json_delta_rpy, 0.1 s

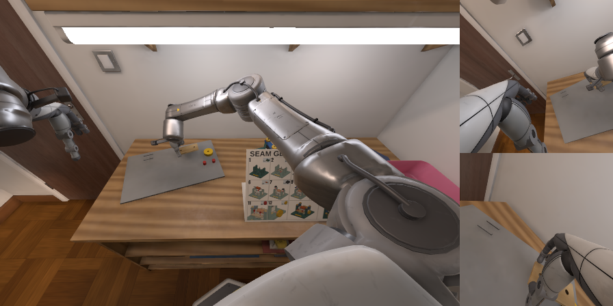R 784 -110 74, 0 0 -100, 98 -21 0, 26, tips 15 22 122, 17 79 123, 7 48 68, -12 47 60. L 634 152 362, 0 0 -100, -100 0 0, 104, tips 9 10 133, 25 -112 135, 6 -113 135, -11 -113 131. Base. Head -30 44. Camera 128 -40 653, 62 -36 -70, -50 -86 0

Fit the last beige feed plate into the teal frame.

{"right": {"position": {"x": 0.3, "y": -0.1, "z": 3.4}, "grip": 0.11}}
